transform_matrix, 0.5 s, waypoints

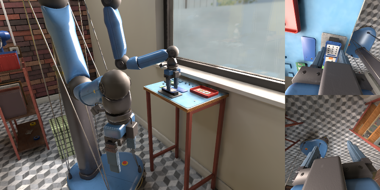R 453 -450 111, 0 0 -100, 0 -100 0, 94. L 418 278 49, 0 0 -100, -60 -80 0, 48. Base. Camera 694 -839 495, -37 84 -39, 93 38 -6
right matrix: 1.000 0.000 0.000 0.453 0.000 -1.000 0.000 -0.450 0.000 0.000 -1.000 0.111; gripper: 0.094
left matrix: 0.803 -0.596 -0.002 0.418 -0.596 -0.803 0.001 0.278 -0.002 0.001 -1.000 0.049; gripper: 0.048
base: 0.000 0.000 0.000

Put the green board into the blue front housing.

left matrix: 0.803 -0.596 -0.002 0.404 -0.596 -0.803 0.001 0.325 -0.002 0.000 -1.000 0.069; gripper: 0.054
